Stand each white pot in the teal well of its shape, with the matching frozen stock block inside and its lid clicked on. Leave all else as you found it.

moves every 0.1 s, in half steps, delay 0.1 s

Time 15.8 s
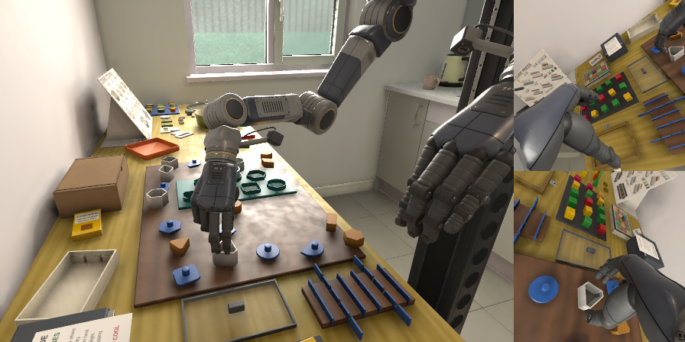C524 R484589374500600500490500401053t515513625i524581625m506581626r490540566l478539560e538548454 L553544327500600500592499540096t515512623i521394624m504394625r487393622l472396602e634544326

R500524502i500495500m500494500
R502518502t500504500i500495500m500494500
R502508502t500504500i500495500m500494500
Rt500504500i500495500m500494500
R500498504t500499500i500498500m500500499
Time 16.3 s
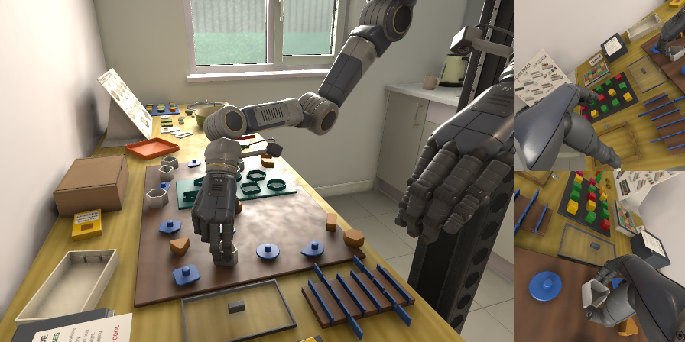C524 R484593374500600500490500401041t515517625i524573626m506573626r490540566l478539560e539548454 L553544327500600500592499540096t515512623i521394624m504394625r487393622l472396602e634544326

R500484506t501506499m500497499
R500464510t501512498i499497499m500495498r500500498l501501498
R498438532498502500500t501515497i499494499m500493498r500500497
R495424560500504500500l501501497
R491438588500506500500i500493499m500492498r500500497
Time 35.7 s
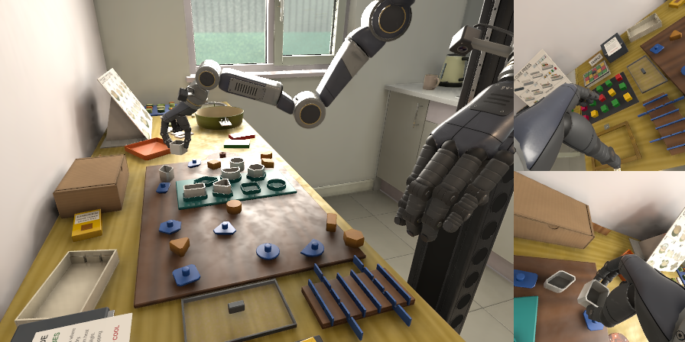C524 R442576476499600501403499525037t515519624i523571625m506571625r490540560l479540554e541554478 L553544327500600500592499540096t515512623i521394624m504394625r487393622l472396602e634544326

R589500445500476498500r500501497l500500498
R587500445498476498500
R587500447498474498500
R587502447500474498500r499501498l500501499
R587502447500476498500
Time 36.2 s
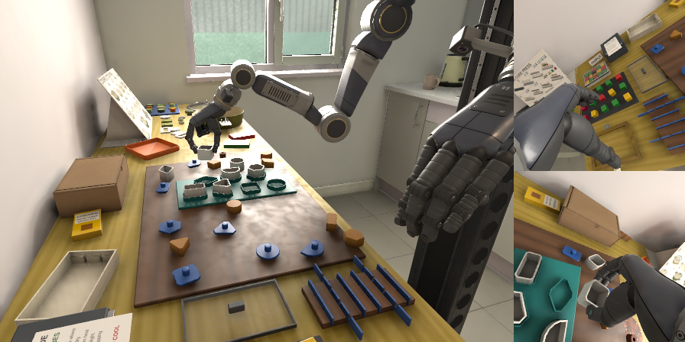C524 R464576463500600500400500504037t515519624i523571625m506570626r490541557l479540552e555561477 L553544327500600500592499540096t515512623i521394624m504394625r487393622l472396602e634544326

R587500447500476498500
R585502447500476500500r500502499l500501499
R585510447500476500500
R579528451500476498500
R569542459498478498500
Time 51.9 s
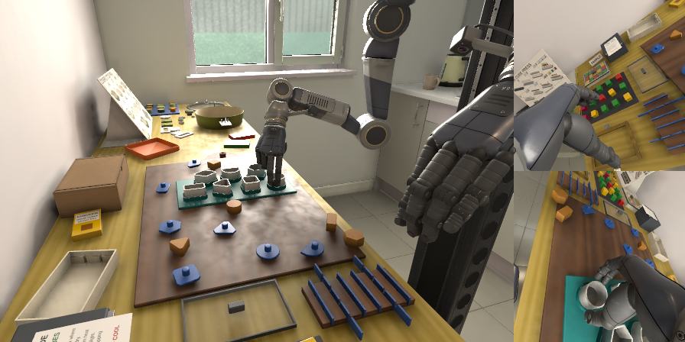C524 R513589448500600500478500402055t514511624i524581626m506581626r490542559l478540555e584567477 L553544327500600500592499540096t515512623i521394624m504394625r487393622l472396602e634544326

R524446468t501499500i500502500m500502500r500500504l501500502
R539462443r500500502
R549486423r500500502l500500502
R555498415500502500500l500500502
R557498413
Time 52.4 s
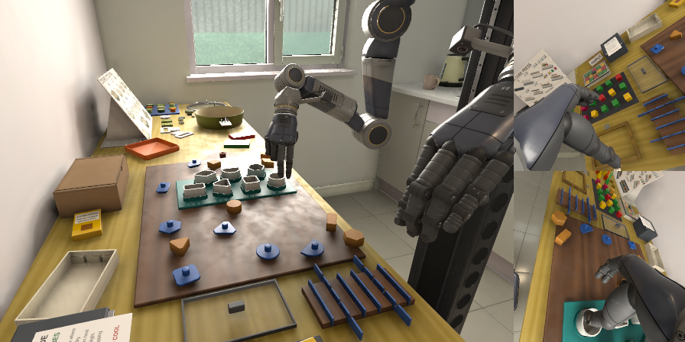C524 R522580434500600500478500402058t515510625i524583626m506583626r490542564l478540558e588567477 L553544327500600500592499540096t515512623i521394624m504394625r487393622l472396602e634544326

R557500413r500499501
R557506415498502500500
R555524415r500499501l501499501
R553538419r500499501
R543540437
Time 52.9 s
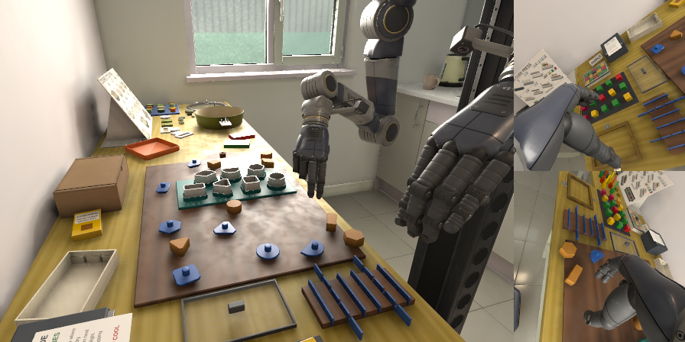C524 R537584410500600500476500403058t515510625i524583626m506583626r490541565l479539559e593567480 L553544327500600500592499540096t515512623i521394624m504394625r487393622l472396602e634544326

R529530460
R514516480
hold
hold
R500500504500502500500
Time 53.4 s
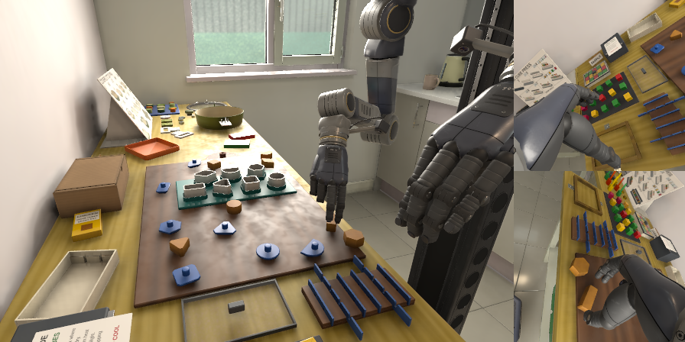C524 R542589402500600500476500403058t515510625i524583626m506583626r490540566l479539560e593567481 L553544327500600500592499540096t515512623i521394624m504394625r487393622l472396602e634544326

hold
hold
R502510504
R502524504t500504500i500496500m500495500
R502528504t500505500i500495500e520496498
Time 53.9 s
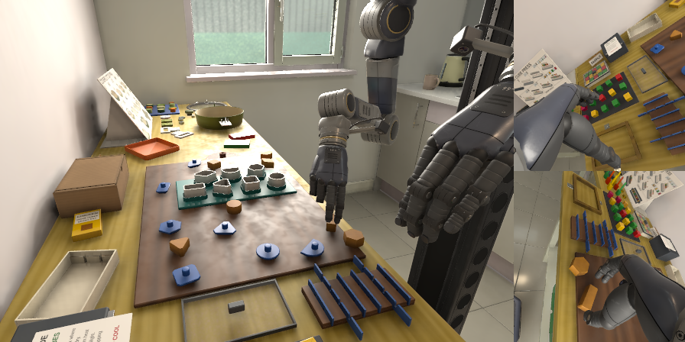C524 R542591402500600500476500403058t515510625i524583626m506583626r490540566l479539560e595566481 L553544327500600500592499540096t515512623i521394624m504394625r487393622l472396602e634544326

R502522504m500495500
R500514502t500504500i500495500m500494500
R500508502t500504500i500495500m500494500
Rt500504500i500494500m500494500
R502498502t500499500i500494500m500500499
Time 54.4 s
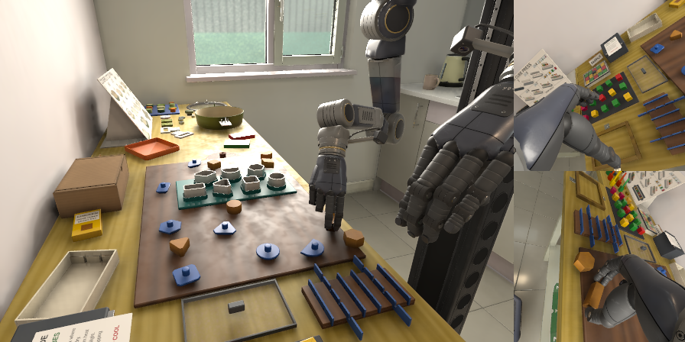C524 R542596402500600500476500403044t515516625i524575626m506575626r490540566l479539560e597566481 L553544327500600500592499540096t515512623i521394624m504394625r487393622l472396602e634544326

R502484504t500502499i500498499m500498499
R496466504t500508499i499498499m500496499r500500498l500501499
R474442510500510500500t501514498i499497499m500494499r500500497l500500497
R450428521500522500500i499496499r500500497l501500497
R426438531500530500500i500494499m500493498r500500497l501500497
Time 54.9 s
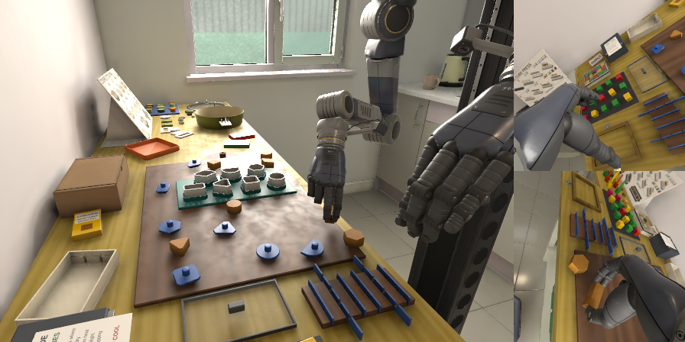C524 R538586403500600500471500404042t516517624i524574625m506574625r490540564l479539558e590567480 L553544327500600501592500540096t515512623i521394624m504394625r487393622l472396602e634544326

R410456535500532500500r500500497l501501497
R406476537500532500500r500500497
R406492537500532502500r500500497l500500498
R406500537500534502500r500501497l500500498
R406500537500534500500
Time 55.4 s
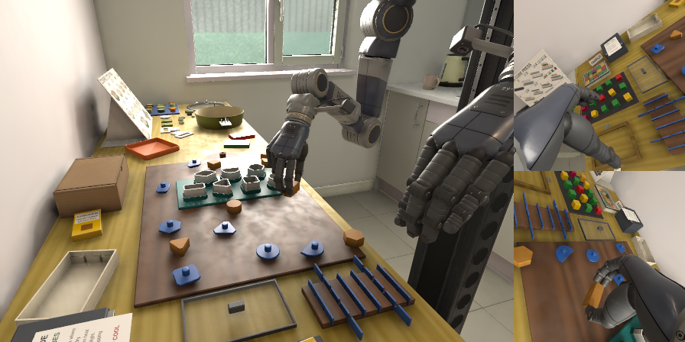C524 R514579412500600500443500418041t516517624i524573625m506573625r490540559l479540554e576567478 L553544327500600500592499540096t515512623i521394624m504394625r487393622l472396602e634544326

R404498537500534500500
R404498537500532502500r499501498l500501499
R406498535500532502500
R406498537500532502500
R408500537500532502500t500512498r500501499l500501499
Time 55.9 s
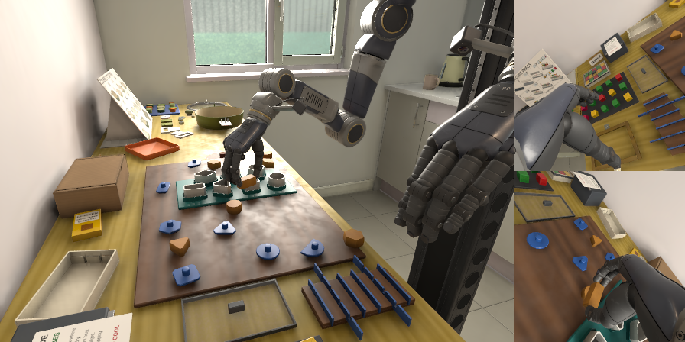C524 R487578422500600500421500439041t516517624i524573625m506573625r490541557l479541552e562564477 L553544327500600500592499540096t515512623i521394624m504394625r487393622l472396602e634544326

R408500537500534500500e444480503
R408504537500534500500
R410510535500532502500
R432516525500526502500
R456520517500520502500
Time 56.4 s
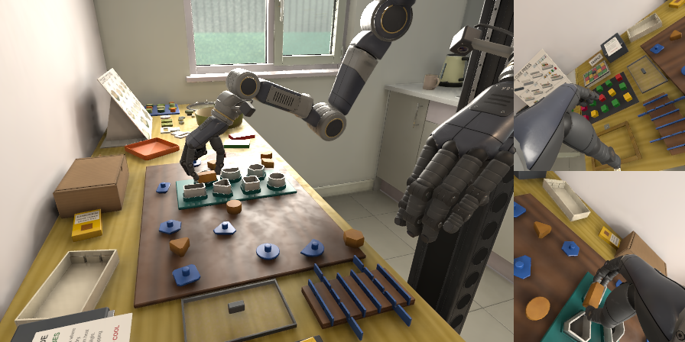C524 R462580432501600500406501466041t516517624i524573625m506573625r490542556l478542551e548558477 L553544327500600500592499540096t515512623i521394624m504394625r487393622l472396602e634544326

R480514508500512502500
hold
hold
hold
hold
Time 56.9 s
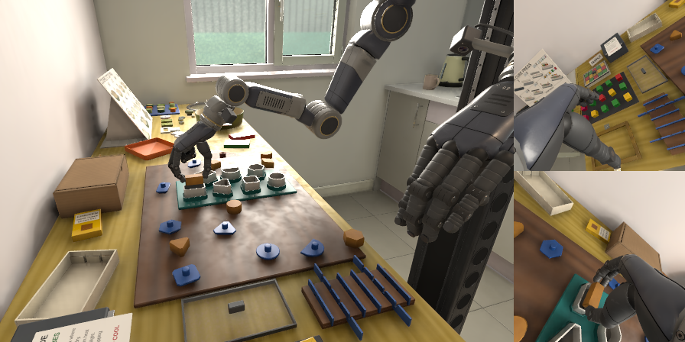C524 R458583433500600500404500473041t516517624i524573625m506573625r490542556l478542551e548558476 L553544327500600500592500540096t515512623i521394624m504394625r487393622l472396602e634544326

hold
R498508502500496500500
R496516502500494500500t500509499i499496500m500495499r500501500
R498518504t500503500i500499500m500498500
R502516502t500499500i500501500m500501500r500499500
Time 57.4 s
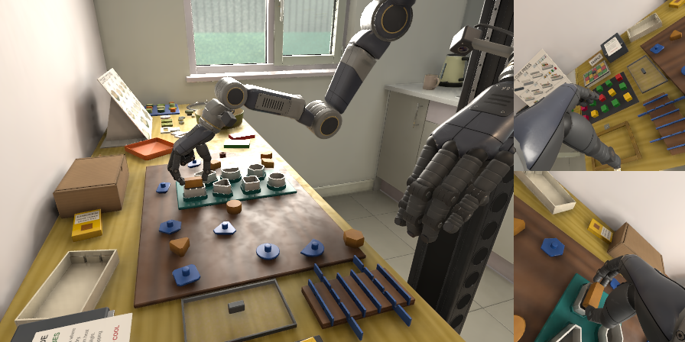C524 R457585433500600500404500470042t516517624i524574625m506573625r490543556l478542551e548558476 L553544327500600500592499540096t515512623i521394624m504394625r487393622l472396602e634544326

R502510502t500498500i500502500m500502500r500499500
Rt500497500i500503500m500503500
Rt500496500i500504500m500504500
R504496500t500494500i500508500m500509500r500500503l500498504
R516486494500504500500t500496500i500507500r500499503l500499503
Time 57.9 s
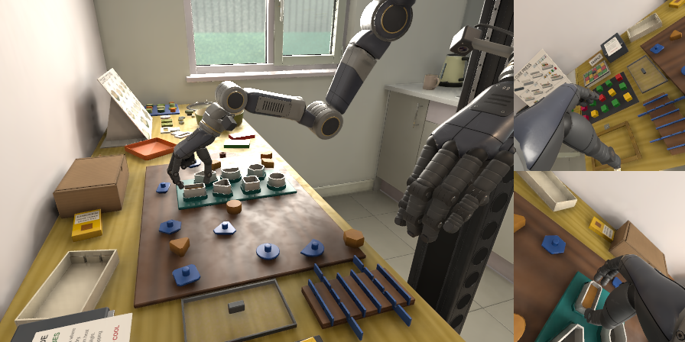C524 R458587433500600500404500470053t515511624i524579625m506580626r490542557l478541552e548558476 L553544327500600500592499540096t515512623i521394624m504394625r487393622l472396602e634544326

R534474486500506500500r500499507l501498506
R560474473500510500500
R580482461500512500500t500506500i499495500m500495500r500499506l501499505
R587492457500514500500
R587502459500514500500m500495500r500500502
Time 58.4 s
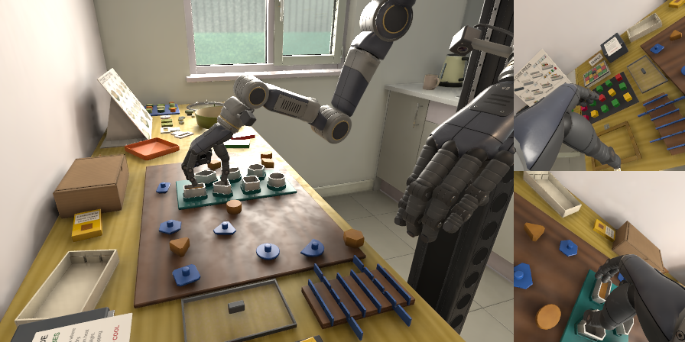C524 R474582425500600500402500480052t516513624i524580625m506581626r490540566l479539559e557562474 L553544327500600500592499540096t515512623i521394624m504394625r487393622l472396602e634544326

R572516467500512500500t500505500l500501500
R552530477500508498500t499501500l500501500
R528532490500504498500t500503500i500497500m500497499l500500499
R510526498t500499500i500499500m500499500l500499500
R502514502t500499500
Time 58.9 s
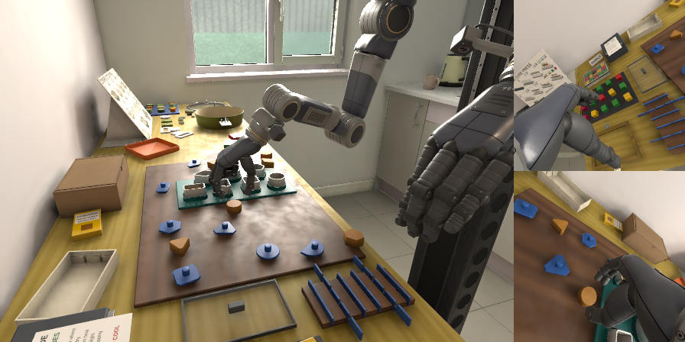C524 R486588419500600500401500487045t515517624i523577625m506577625r490540566l479539559e565565474 L553544327500600500592499540096t515512623i521394624m504394625r487393622l472396602e634544326

R500504502m500501500
R500500502
hold
R502500502
R500510502
R498522502t500504500i500496500m500496500
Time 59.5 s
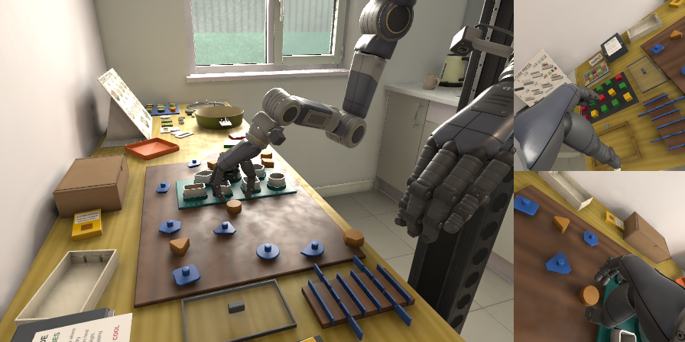C524 R486590419500600500401500487047t515516624i523578625m506578625r490540566l479539560e566565474 L553544327500600500592499540096t515512623i521394624m504394625r487393622l472396602e634544326

R498526502t500505500i500495500m500495500
R500524502t500505500i500495500m500495500
R502516502t500504500i500495500m500495500
R502508502t500504500i500495500m500495500
Rt500504500i500495500m500495500
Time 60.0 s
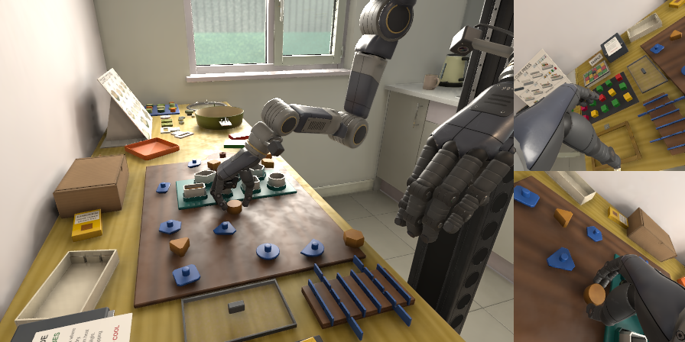C524 R485596419500600500401500487034t515521624i523570626m506571625r490540566l479539560e567565475 L553544327500600500592499540096t515512623i521394624m504394625r487393622l472396602e634544326

R502498502t500501500i500499500m500499500
R502484502t500505499i500498499m500499499r500500499l500501499
R502464502500502500500t501510498i500496499m500497499r500500497l501500498
R508440508500506500500t501512497i499495498m500495498l501501497
R516428518500510500500i499495499r500500497
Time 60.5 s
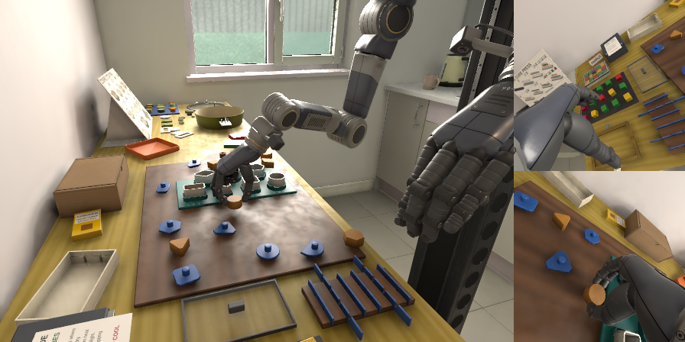C524 R486588420500600500401500489032t515523624i524569625m506570625r490540564l479539558e565565474 L553544327500600500592499540096t515512623i521394624m504394625r487393622l472396602e634544326

R537442540500520500500t500511498i499493499m500494498r500500497l501500497
R559464561500530500500r500500497l500500498
R571484575500536500500r500500497l500500498
R573496579500536500500t501511498r500500497l500500498
R573502579502536498500
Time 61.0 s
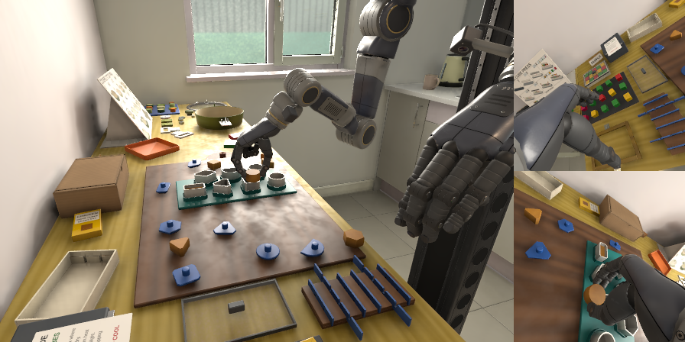C524 R501579435500600499401500515031t515523624i524569626m507570625r491540559l479540554e578567477 L553544327500600500592499540096t515512623i521394624m504394625r487393622l472396602e634544326

R571506575502536498500r500501498l500501498
R557514559500530500500
R539520542500522500500
R520514524502512500500r499501499l500501499
hold
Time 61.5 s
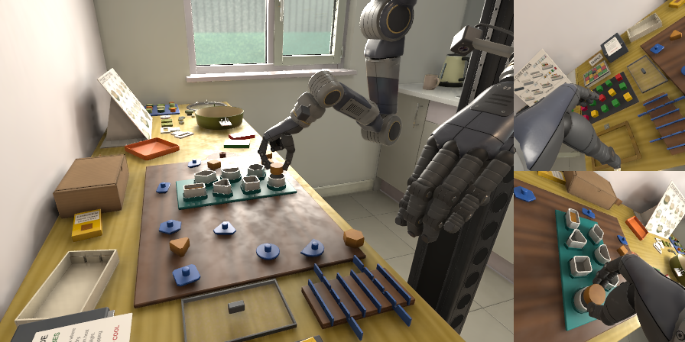C524 R513583448500600500407500538031t515523624i524569626m507569625r490541557l479541552e595566481 L553544327500600500592500540096t515512623i521394624m504394625r487393622l472396602e634544326

hold
Rr500501499
hold
hold
R502500502
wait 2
R500510502
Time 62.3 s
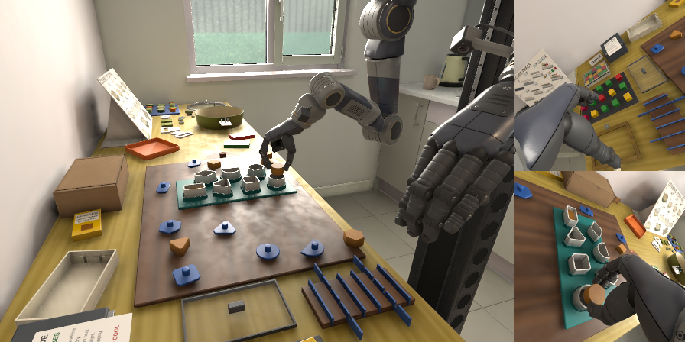C524 R513583448500600500407500538031t515523624i524569626m507569625r490542556l478541551e595566481 L553544327500600500592499540096t515512623i521394624m504394625r487393622l472396602e634544326

R498518502t501509498i500496499m500496499
R498518502t500503500i500499500m500499500
R500516502t500499500i500501500m500501500
R502510502t500498500i500502500m500502500
R502504502t500497500i500503500m500503500
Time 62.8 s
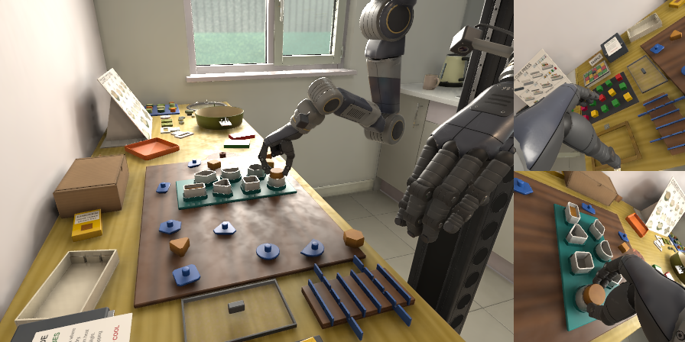C524 R513587448500600500407500538034t515521624i524570626m507571625r490542556l478541551e597566481 L553544327500600500592499540096t515512623i521394624m504394625r487393622l472396602e634544326

Rt500496500i500504500m500504500
R502498504t500494500i500508500m500507500r500500503l500499502
R500488516500504500500r500499504l500498505
R498474534500508500500r500498507l500499504
R497466558498512500500
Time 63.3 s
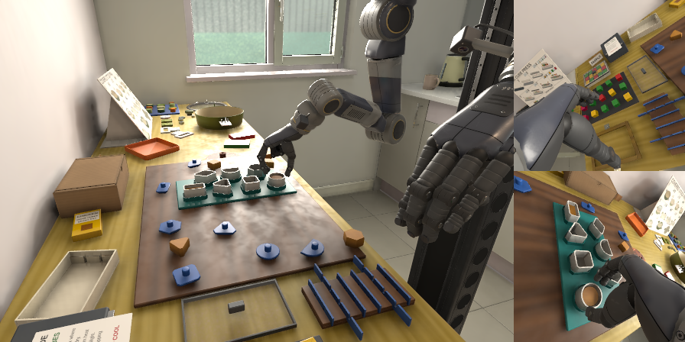C524 R513586451500600501408500540048t515515624i524578626m507578625r490541560l478540555e597566481 L553544327500600500592499540096t515512623i521394624m504394625r487393622l472396602e634544326

R497470580500514500500t500506500i500495500m500496500r500499505l501499504
R497482592500516500500t500506500m500495500l501499504
R495492594500516500500i500495500m500495500r500500502
R495498594500516500500t500504499
R495500594500516500500t500499500m499500500
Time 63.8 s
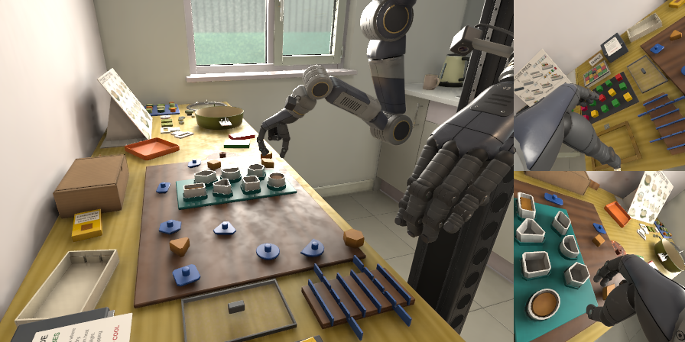C524 R511580473500600500415500552038t515520624i524574626m507574625r490540566l479539559e602565478 L553544327500600500592500540096t515512623i521394624m504394625r487393622l472396602e634544326

R495506594500516500500t500499500m499500500
R495512592502516500500t500499500
R495526592502516500500
R495538586500514502500
R497536566500512502500m501500500
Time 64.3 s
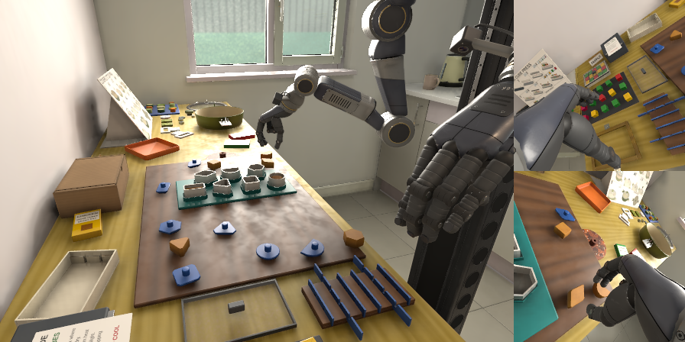C524 R510585498501600500423500564038t515521624i524573626m506574625r490540566l479539560e601565474 L553544327500600500592499540096t515512623i521394624m504394625r487393622l472396602e634544326

R499526544500510500500
R500512522
R502504506
hold
hold
